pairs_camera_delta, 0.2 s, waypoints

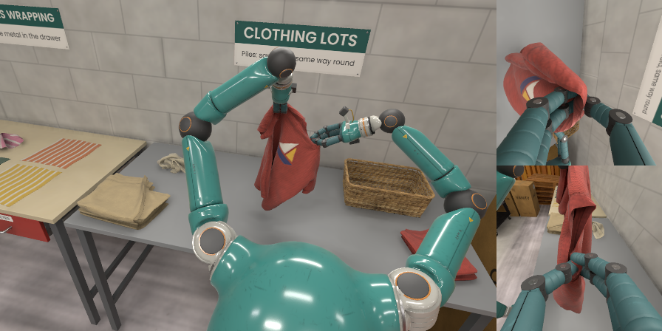R 226 -87 974, -84 19 51, 31 -60 74, 0, tips 0 -7 144, 12 -4 143, -12 5 147. L 109 -195 939, 12 25 96, 18 -96 23, 0, tips 0 5 146, 12 -6 147, -12 -5 148. Base. Camera 828, 4 -85 -52

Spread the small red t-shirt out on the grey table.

R: position x=-16 y=+8 z=+9 rotation rx=-1.4 ry=-3.4 rz=+1.6 thumb thumb_x=+0 thumb_y=+23 thumb_z=-14 index index_x=+0 index_y=-13 index_z=-7 middle middle_x=+0 middle_y=-22 middle_z=-12 | L: position x=+0 y=+0 z=-1 rotation rx=+0.0 ry=+0.1 rz=-0.1 thumb thumb_x=+0 thumb_y=-29 thumb_z=-18 index index_x=+0 index_y=+22 index_z=-11 middle middle_x=+0 middle_y=+24 middle_z=-13 | base forward=+0 left=+0 turn_left=+0.0
